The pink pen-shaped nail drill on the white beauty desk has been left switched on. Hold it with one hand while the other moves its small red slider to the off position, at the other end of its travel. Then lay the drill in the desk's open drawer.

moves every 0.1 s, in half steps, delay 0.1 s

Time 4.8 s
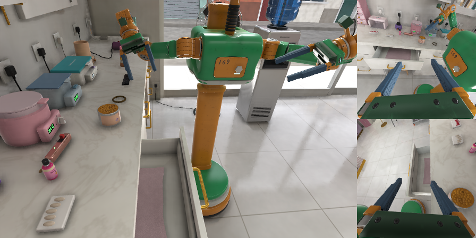C533 R473566419534568435408537491080e468562488 L582549395410544506493473596080e646548435

R501532502e498536497 L501532502e499536498
R501520502e496524498 L499520503e498524497
hold
hold
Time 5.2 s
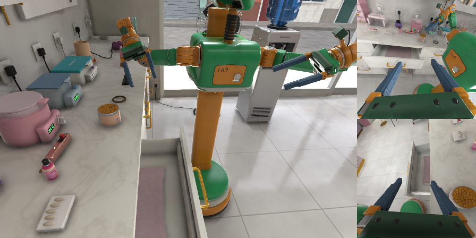C533 R473572419534568435408537491080e467570488 L582555396410544506493473596080e646555434

hold
hold
hold
hold
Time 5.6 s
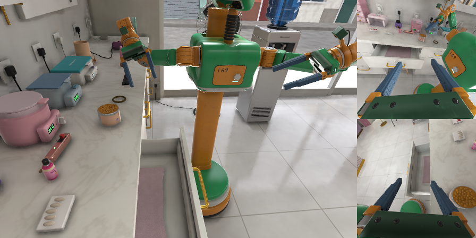C533 R473572419534568435408537491080e467570488 L582555396410544506493473596080e646555434

hold
hold
hold
hold
